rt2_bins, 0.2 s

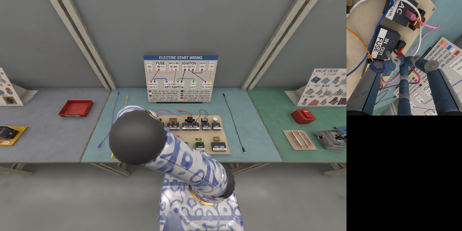R 438 287 121, 52 -2 -86, 86 0 52, 0, tips 0 -8 148, 6 4 145, -7 4 145. Base. Head 0 55. Camera 12 151 770, 57 0 -82, 0 -100 0

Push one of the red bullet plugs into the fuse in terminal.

0 128 129 122 129 128 127 255 128 128 128 128 128 128 128 128 128 128 128 128 128 128
